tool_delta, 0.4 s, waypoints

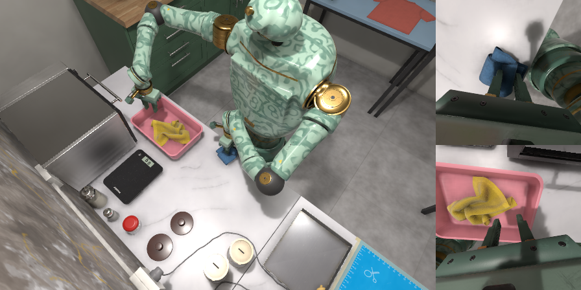R -304 890 699, -3 100 -1, -92 -2 39, 35. L 52 991 544, -3 100 -6, 60 7 80, 25. Base. Camera 1026, 0 87 49, 100 0 0

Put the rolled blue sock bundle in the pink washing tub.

R500501501501500501500 L501513481490500500501 B500500500
